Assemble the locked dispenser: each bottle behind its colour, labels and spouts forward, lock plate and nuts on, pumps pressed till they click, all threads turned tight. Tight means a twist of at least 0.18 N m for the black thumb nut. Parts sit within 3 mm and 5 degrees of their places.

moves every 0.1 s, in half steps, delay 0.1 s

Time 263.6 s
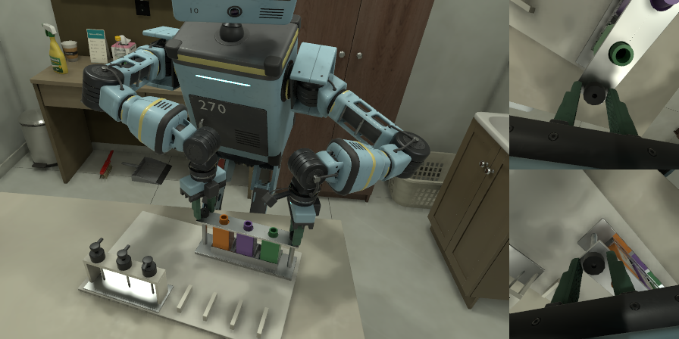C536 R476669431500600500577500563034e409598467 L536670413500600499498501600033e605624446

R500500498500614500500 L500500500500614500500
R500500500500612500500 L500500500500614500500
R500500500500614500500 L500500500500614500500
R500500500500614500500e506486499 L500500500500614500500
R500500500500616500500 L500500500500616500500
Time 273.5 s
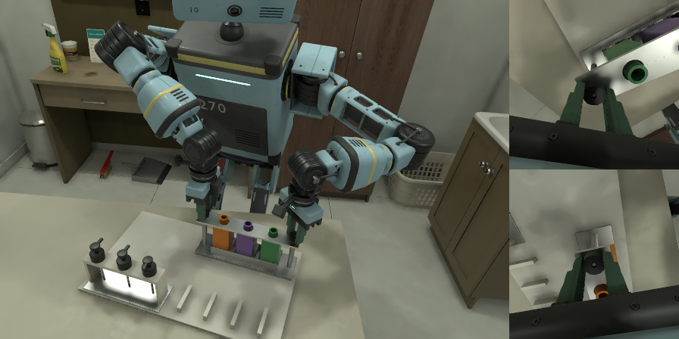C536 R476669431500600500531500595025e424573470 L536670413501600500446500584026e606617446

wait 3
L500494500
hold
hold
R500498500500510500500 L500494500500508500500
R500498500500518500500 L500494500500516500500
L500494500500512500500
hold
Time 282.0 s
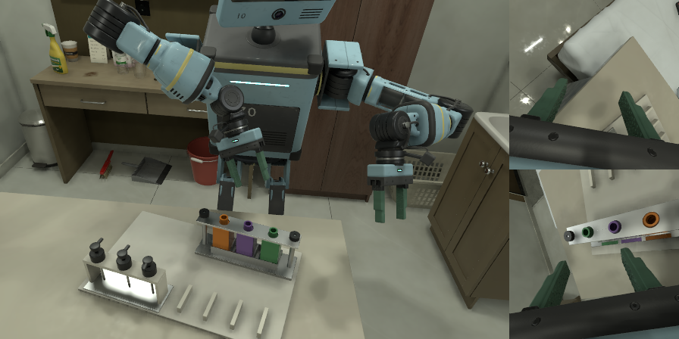C536 R507643435535582454414547519070e422558464 L589643404507582443416475453070e646612481

R487504493502500502500e482516496
R469508483505500505500e464526499
R443514468511500506500
R425518458514500509500
R414522452516500511500e438534514
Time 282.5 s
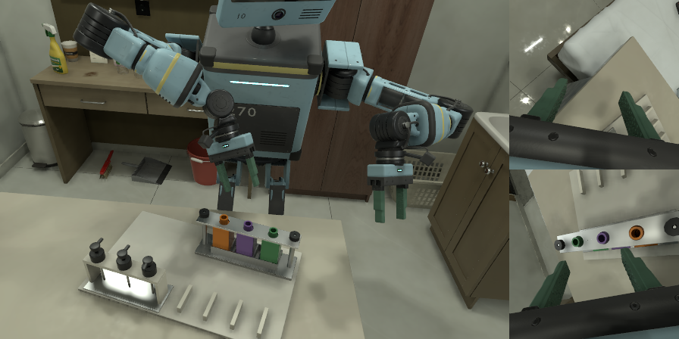C536 R498646430531585459412543522070e416562464 L589643404507582443416475453070e646612481

R410522451518500514500e441544510
R406524450518500514500e455534511
R408522449518500514466
R408522451516500513500
R408524451516500513500
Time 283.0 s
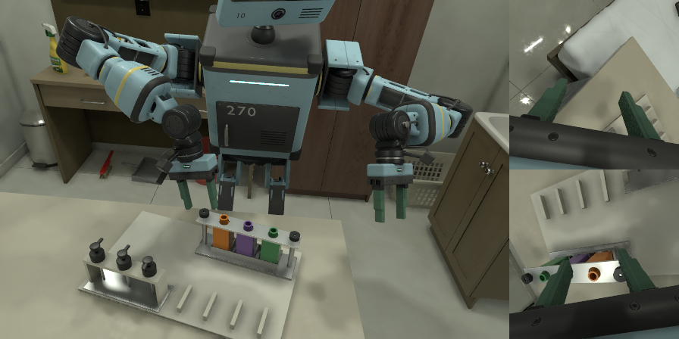C536 R474651416521594473408528528054e402571468 L589643404507582443416475453070e646612481

R408522451518500514500
R408520449518500514500
R410520451516500513500
R410522451516500513500
R412520451516500511500e517524477
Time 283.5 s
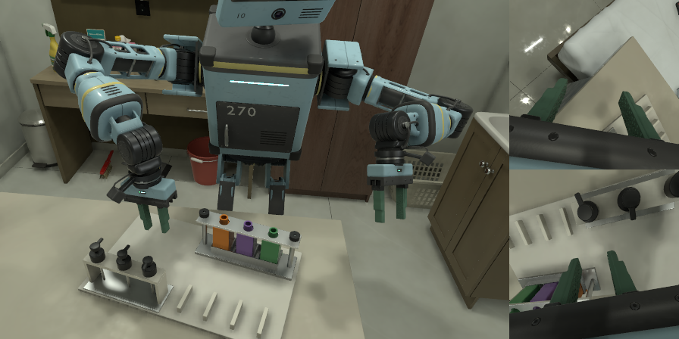C536 R449657402509599488406513531036e398579467 L589643404507582443416475453070e646612481

R419518455516500511500e521522478
R439512467510500510500e519520479
R461510480507500507500e515512485
R482504490
R495502497
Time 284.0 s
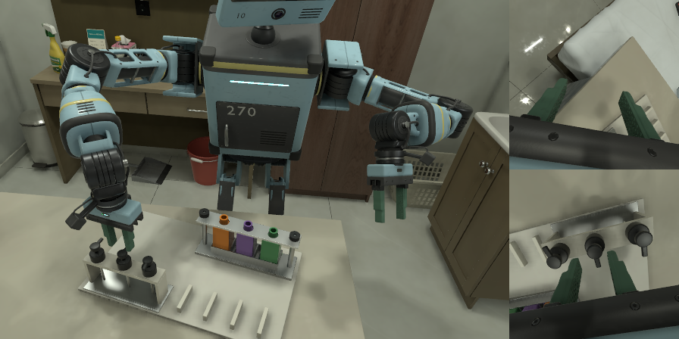C536 R433661393501600499405501532036e403585462 L589643404507582443416475453070e646612481

hold
R500500500
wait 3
R498500500
hold
hold
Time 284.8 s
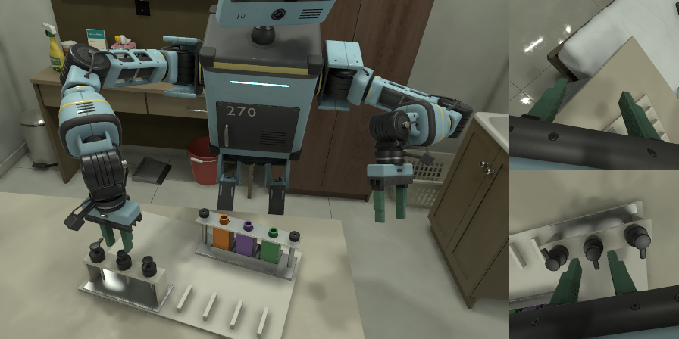C536 R432661393501600499405501532036e403585461 L589643404507582443416475453070e646612481

hold
R502506500
R502514500500498500500e499514496
R502528500e495530495
R502536498
R502538500
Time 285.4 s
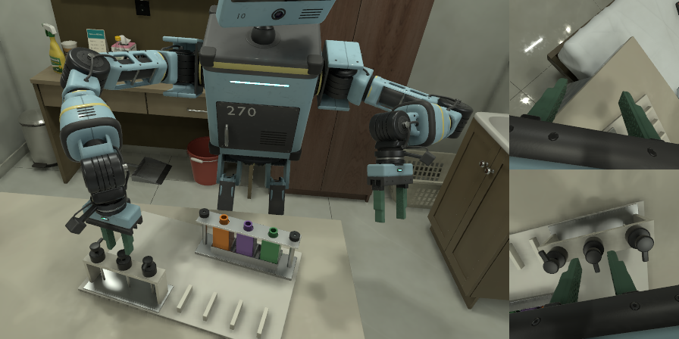C536 R433664393501600499405501531036e402588461 L589643404507582443416475453070e646612481

R502530500
R500520500
R500512500
R500504500500498500500
R500502500
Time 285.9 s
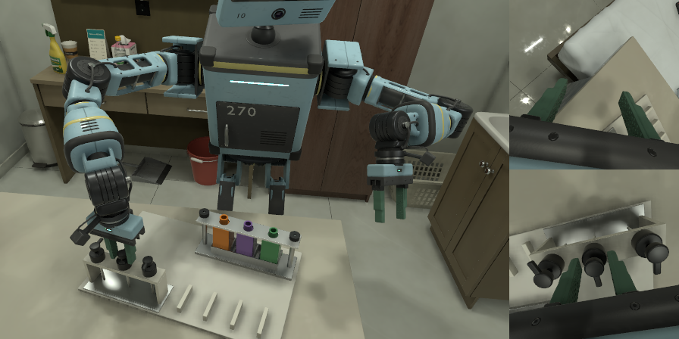C536 R433671393501600499405501531036e403592460 L589643404507582443416475453070e646612481

hold
hold
R500500500500500500464
hold
hold
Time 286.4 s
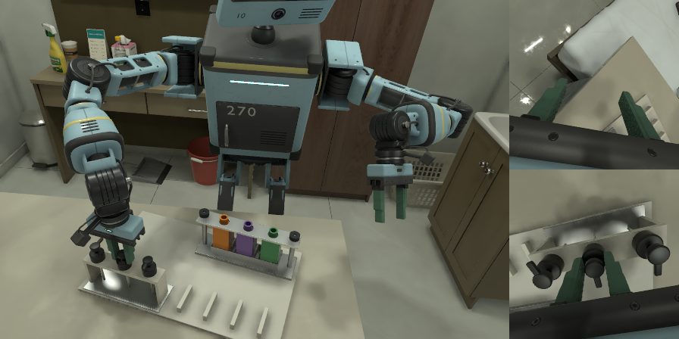C536 R433671393501600499405501530022e403592460 L589643404507582443416475453070e646612481

hold
hold
hold
R500482500
R500460500
R500430498
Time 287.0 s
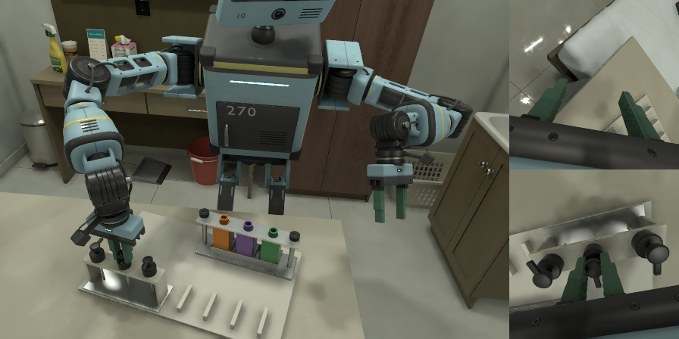C536 R433670393501600499405501530018e403592460 L589643404507582443416475453070e646612481

R500408500
R502394500
R505396503
R524416513
R546436526
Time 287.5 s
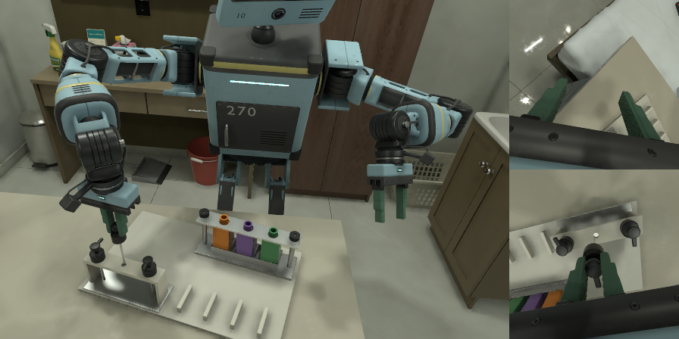C536 R433646393501600499405501530018e402581463 L589643404507582443416475453070e646612481

R569462541e513464507
R586478550e515464505
R593486556
R595490556
R595490556
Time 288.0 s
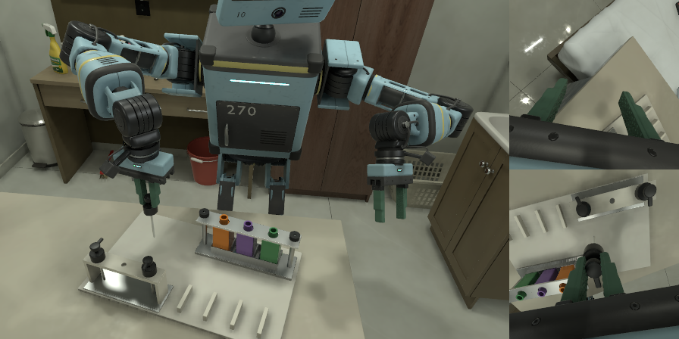C536 R452636405501600499405501530018e405572465 L589643404507582443416475453070e646612481

R597488557
R595488556e543474490
R595492556502498500500e549472490
R585504552e549480488
R573512543
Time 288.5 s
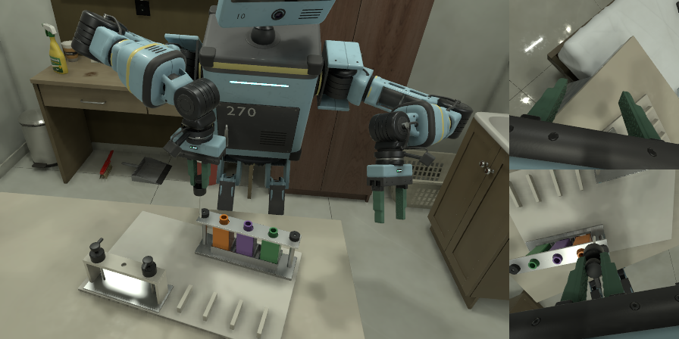C536 R478633421500600500404500530018e415565463 L589643404507582443416475453070e646612481

R549528530
R527524516
R511516506
hold
hold
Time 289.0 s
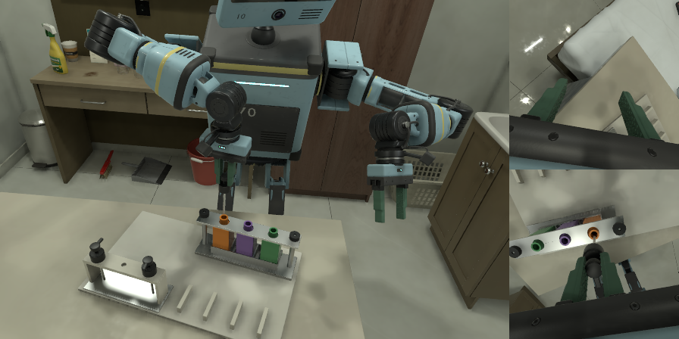C536 R490638428500600500404500529018e423564460 L589643404507582443416475453070e646612481

R500506498498500500500
R498514498
R498530500
R498546500498500500500
R498560498
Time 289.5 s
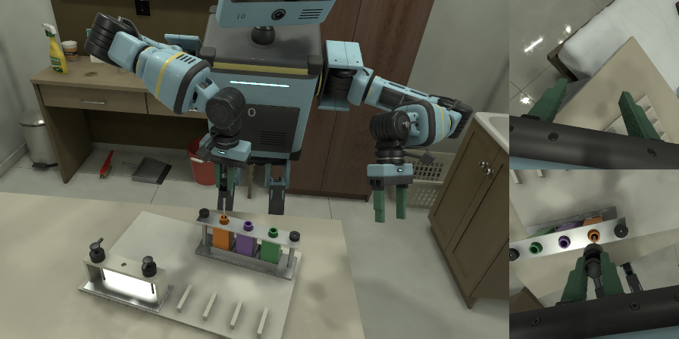C536 R490643428500600499404501529018e423566460 L589643404507582443416475453070e646612481

R500568500502500500500
R500566500506500499500
R499554496509500496500
R497538495509500496500
R498524498507500497500
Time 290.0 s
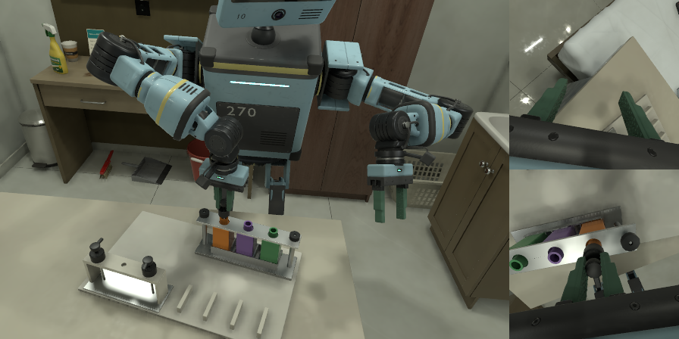C536 R489659427502600504404501529018e424575455 L589643404507582443416475453070e646612481

R500512500
R500508500
R500504500
R502504502
R501502504
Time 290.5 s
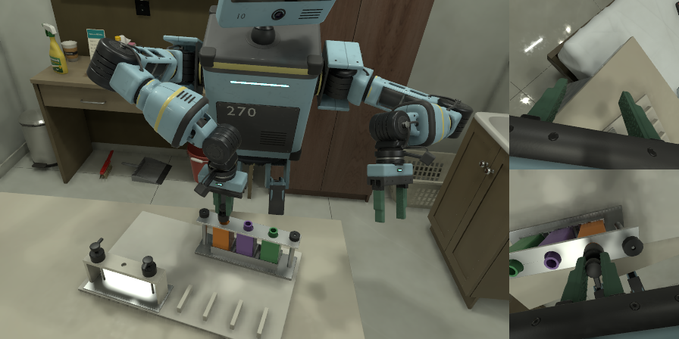C536 R489662426503600506404501529018e423578454 L589643404507582443416475453070e646612481

R503504507
R503504507500500500500
R503504507498500502500
R501504504493500503500
R502506502491498502500e507484504
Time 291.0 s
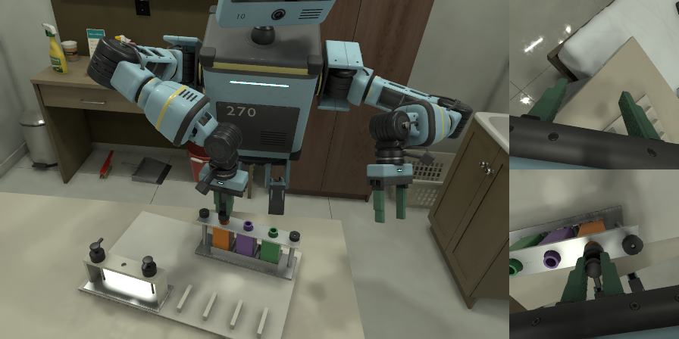C536 R490662427502600503404501530018e424577454 L589643404507582443416475453070e646612481

R502506502494500501500
R500508500496500501500
hold
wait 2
R500504498
R500498498
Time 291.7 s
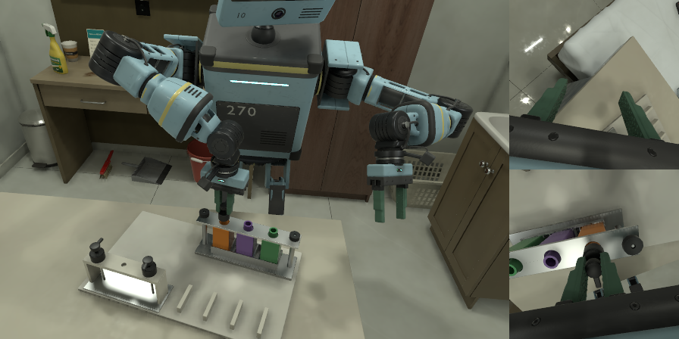C536 R490662427500600499404500529018e425574455 L589643404507582443416475453070e646612481

R500490498
R500482500
R500482502
R500488500
R500494498
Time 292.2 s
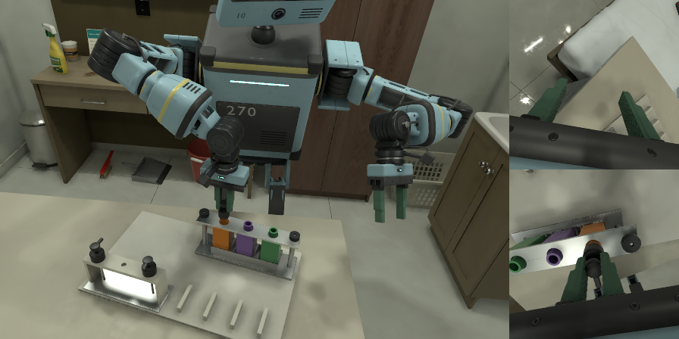C536 R490659427500600498404501529018e425573455 L589643404507582443416475453070e646612481

hold
hold
hold
R502504502499500504500
R504510503498500508500
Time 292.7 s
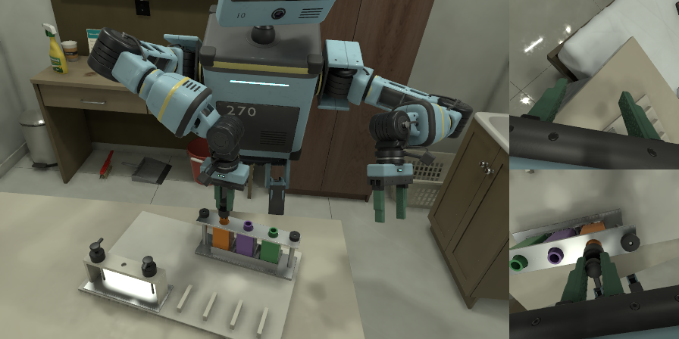C536 R490658427500600498404501529018e425573455 L589643404507582443416475453070e646612481

R506512501498500508500
R504512501498500508500
R502510500
R500508500
R498506500
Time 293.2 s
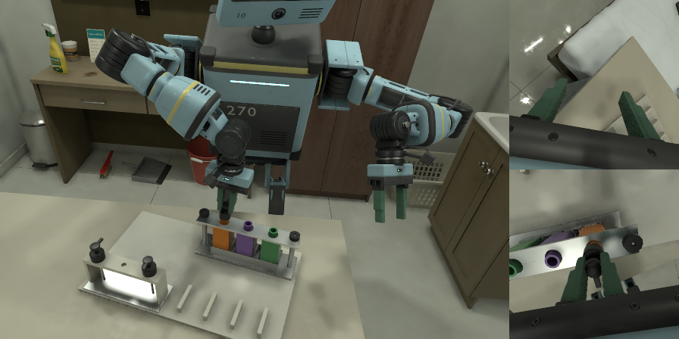C536 R491661427494600497404495529018e429572454 L589643404507582443416475453070e646612481

R498504502
R496502499
R496502499
R496502499500500498500
R496502499501500496500
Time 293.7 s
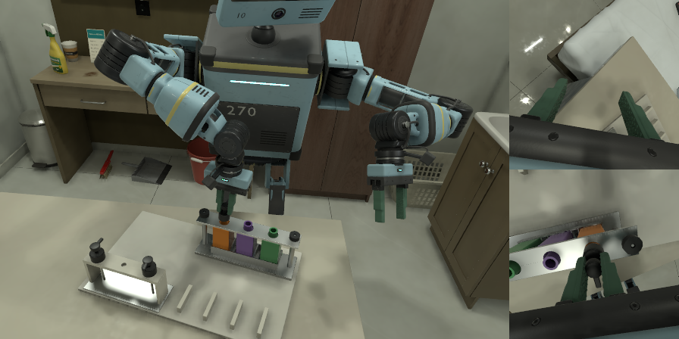C536 R490662427494600497404496529018e429573454 L589643404507582443416475453070e646612481

R496504499502500492500
R496504499502500492500
R498506500501500494500
R500506500501500496500
hold
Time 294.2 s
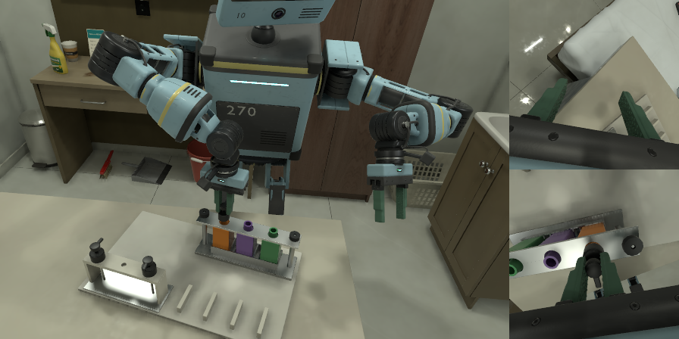C536 R489662427501600498404501529018e425574455 L589643404507582443416475453070e646612481

hold
R502502500
R502498500
R502488500
R500480500
R500480500
R500488500
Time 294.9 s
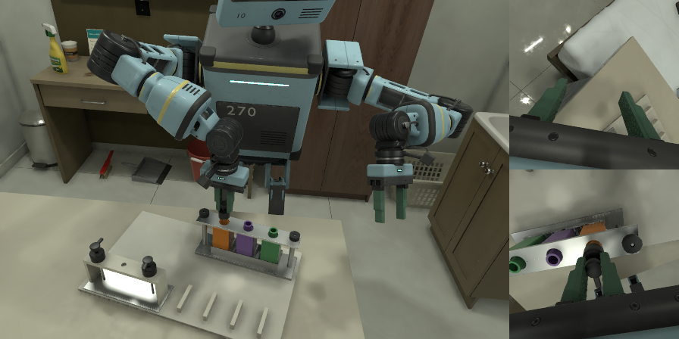C536 R490660427501600498404502529018e424574455 L589643404507582443416475453070e646612481

R500494500
hold
hold
hold
R498506500499500496500
R498510502495500493500
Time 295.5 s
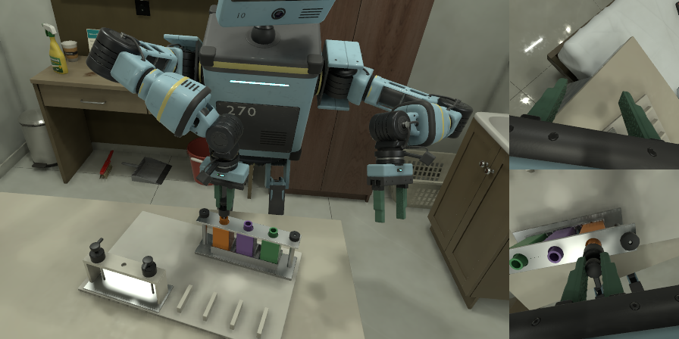C536 R490658428501600498404502529018e424573456 L589643404507582443416475453070e646612481

R498514502494500491500
R498512502494500491500
R498512502
R502508500
R504506501
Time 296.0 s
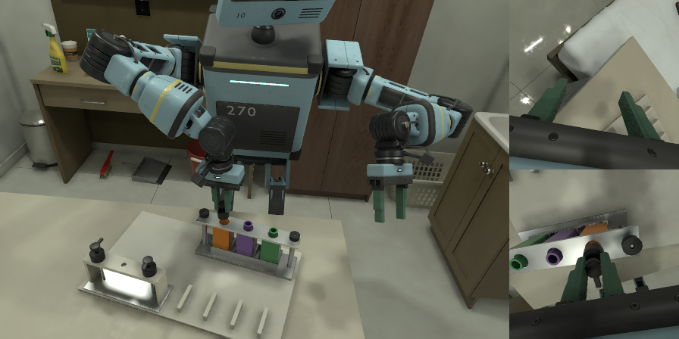C536 R489661428508600494405509529018e419574456 L589643404507582443416475453070e646612481

R504502499
R505502497
R505502495
R505502495500500498500
R505500495502500500500
